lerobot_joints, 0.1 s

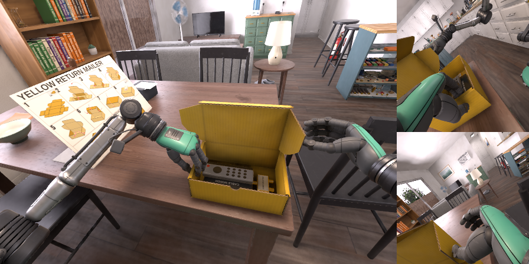R joints 29 42 -19 119 46 -28 79, 595 -96 911, 32 92 -22, 95 -30 10, 46, tips 15 17 124, 21 78 125, 4 79 125, -13 79 122, -28 81 110. L joints 46 44 -20 100 98 -87 -59, 502 167 813, 1 -25 -97, 0 97 -25, 3, tips 14 -39 123, 20 -57 125, 5 -57 125, -10 -43 56, -22 -41 51. Torso joints 138. Base. Head 18 22. Camera 206 28 1187, 75 29 -60, 30 -95 -8
{"right_j1.pos": 29.2, "right_j2.pos": 41.7, "right_j3.pos": -19.0, "right_j4.pos": 118.6, "right_j5.pos": 45.7, "right_j6.pos": -27.6, "right_j7.pos": 79.0, "right_grip.pos": 48, "right_thumb_x.pos": 15.0, "right_thumb_y.pos": 17.4, "right_thumb_z.pos": 124.1, "right_index_x.pos": 21.1, "right_index_y.pos": 78.0, "right_index_z.pos": 125.1, "right_middle_x.pos": 3.8, "right_middle_y.pos": 78.6, "right_middle_z.pos": 125.2, "right_ring_x.pos": -12.6, "right_ring_y.pos": 78.9, "right_ring_z.pos": 121.7, "right_little_x.pos": -27.6, "right_little_y.pos": 80.7, "right_little_z.pos": 109.6, "left_j1.pos": 46.5, "left_j2.pos": 43.8, "left_j3.pos": -20.2, "left_j4.pos": 99.6, "left_j5.pos": 98.3, "left_j6.pos": -86.9, "left_j7.pos": -59.0, "left_grip.pos": 3, "left_thumb_x.pos": 14.2, "left_thumb_y.pos": -38.9, "left_thumb_z.pos": 123.1, "left_index_x.pos": 20.3, "left_index_y.pos": -57.2, "left_index_z.pos": 125.2, "left_middle_x.pos": 5.0, "left_middle_y.pos": -56.8, "left_middle_z.pos": 125.1, "left_ring_x.pos": -10.0, "left_ring_y.pos": -42.8, "left_ring_z.pos": 55.8, "left_little_x.pos": -21.8, "left_little_y.pos": -41.0, "left_little_z.pos": 51.0, "t1.pos": 137.9, "forward.pos": 0.0, "left.pos": 0.0, "turn_left.pos": 0.0, "pan.pos": 17.9, "tilt.pos": 22.1}

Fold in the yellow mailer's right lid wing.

{"right_j1.pos": 38.1, "right_j2.pos": 49.0, "right_j3.pos": -29.4, "right_j4.pos": 114.6, "right_j5.pos": 63.4, "right_j6.pos": -21.3, "right_j7.pos": 68.3, "right_grip.pos": 51, "right_thumb_x.pos": 15.4, "right_thumb_y.pos": 15.2, "right_thumb_z.pos": 124.3, "right_index_x.pos": 21.2, "right_index_y.pos": 77.7, "right_index_z.pos": 124.9, "right_middle_x.pos": 4.1, "right_middle_y.pos": 79.4, "right_middle_z.pos": 125.3, "right_ring_x.pos": -12.6, "right_ring_y.pos": 79.5, "right_ring_z.pos": 121.4, "right_little_x.pos": -27.5, "right_little_y.pos": 80.8, "right_little_z.pos": 109.6, "left_j1.pos": 45.9, "left_j2.pos": 43.2, "left_j3.pos": -21.1, "left_j4.pos": 98.4, "left_j5.pos": 97.5, "left_j6.pos": -86.5, "left_j7.pos": -60.0, "left_grip.pos": 0, "left_thumb_x.pos": 20.0, "left_thumb_y.pos": -73.3, "left_thumb_z.pos": 104.1, "left_index_x.pos": 19.6, "left_index_y.pos": -36.8, "left_index_z.pos": 116.1, "left_middle_x.pos": 4.3, "left_middle_y.pos": -37.6, "left_middle_z.pos": 115.0, "left_ring_x.pos": -10.1, "left_ring_y.pos": -43.0, "left_ring_z.pos": 55.7, "left_little_x.pos": -21.4, "left_little_y.pos": -41.1, "left_little_z.pos": 51.0, "t1.pos": 138.1, "forward.pos": 0.1, "left.pos": 0.1, "turn_left.pos": 0.0, "pan.pos": 17.9, "tilt.pos": 22.1}
